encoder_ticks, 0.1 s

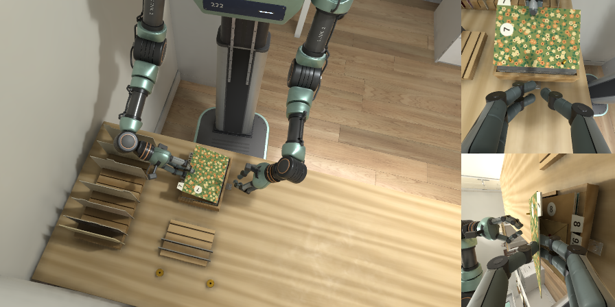R joints 9 9 66 72 -81 76, 463 -111 101, 8 87 -49, -3 -49 -87, 0, tips 0 -6 144, 12 6 146, -12 6 146. L joints 11 -4 74 34 -89 -7, 462 67 86, -6 -61 -79, -100 10 0, 7, tips 0 12 145, 12 -11 147, -12 -11 146. Torso joints 887. Base. Camera 913 40 1245, -43 -2 -90, -14 99 5
2145,2153,2798,2862,1121,2917,0,0,-6,144,12,6,146,-12,6,146,2178,2008,2886,2439,1035,1973,7,0,12,145,12,-11,147,-12,-11,146,887,0,0,2048

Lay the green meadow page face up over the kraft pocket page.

2141,2144,2804,2808,1137,2933,0,0,14,132,12,-12,137,-12,-11,137,2178,2008,2887,2439,1035,1973,7,0,12,145,12,-11,147,-12,-11,146,887,0,0,2048
